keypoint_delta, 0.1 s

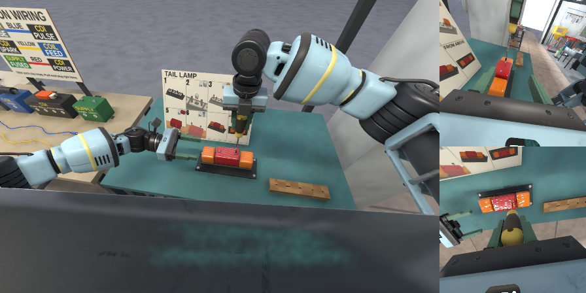R 65 345 355, 0 100 1, 100 1 -9, 32. L -86 449 344, 99 16 -7, -7 1 -100, 70. Base. Head 4 52. Camera 597, 0 79 62, 100 0 0

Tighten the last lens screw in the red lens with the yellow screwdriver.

R499503502516500517484500477 L500500500
